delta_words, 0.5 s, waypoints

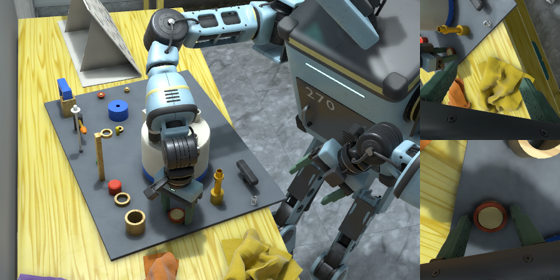R -20 1060 905, 0 100 0, -84 0 54, 58. L 277 880 849, -46 85 25, 75 53 -40, 90. Base. Camera 1911, 4 67 74, 100 -6 0

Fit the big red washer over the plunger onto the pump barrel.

R up 5 tipaway 0 close 18 L right 0 tipnear 1 B500500500
